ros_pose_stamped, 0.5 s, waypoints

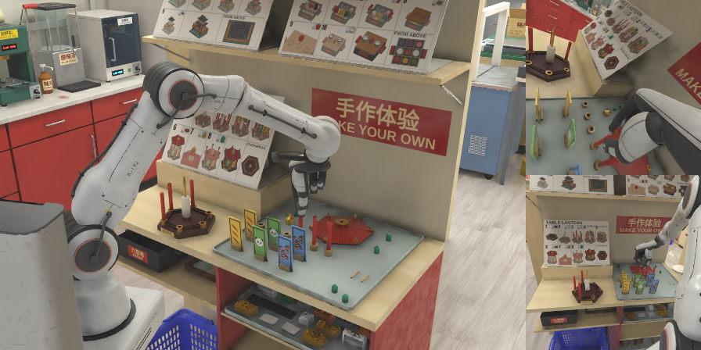R 588 -355 125, 0 1 -100, 94 35 0, 6, tips 21 47 176, 22 86 178, 9 62 105, -14 57 94, -30 56 85. Base. Camera -814 -572 831, 90 21 -39, 22 -97 0
pose: {position: {x: 0.5882, y: -0.3549, z: 0.1254}, orientation: {x: -0.571, y: -0.821, z: -0.003, w: 0.002}}
gripper: {position: 0.0060}
thumb: {thumb_x: 0.0210, thumb_y: 0.0465, thumb_z: 0.1763}
index: {index_x: 0.0224, index_y: 0.0861, index_z: 0.1784}
middle: {middle_x: 0.0088, middle_y: 0.0615, middle_z: 0.1054}
ring: {ring_x: -0.0137, ring_y: 0.0573, ring_z: 0.0936}
little: {little_x: -0.0304, little_y: 0.0558, little_z: 0.0849}
base: {forward: 0.0000, left: 0.0000, turn_left: 0.000}

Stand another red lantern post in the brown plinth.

pose: {position: {x: 0.5882, y: -0.3549, z: 0.1094}, orientation: {x: -0.571, y: -0.821, z: -0.003, w: 0.001}}
gripper: {position: 0.0031}
thumb: {thumb_x: 0.0210, thumb_y: 0.0485, thumb_z: 0.1763}
index: {index_x: 0.0224, index_y: 0.0821, index_z: 0.1784}
middle: {middle_x: 0.0085, middle_y: 0.0613, middle_z: 0.1050}
ring: {ring_x: -0.0138, ring_y: 0.0574, ring_z: 0.0929}
little: {little_x: -0.0301, little_y: 0.0558, little_z: 0.0849}
base: {forward: -0.0011, left: -0.0005, turn_left: 0.000}
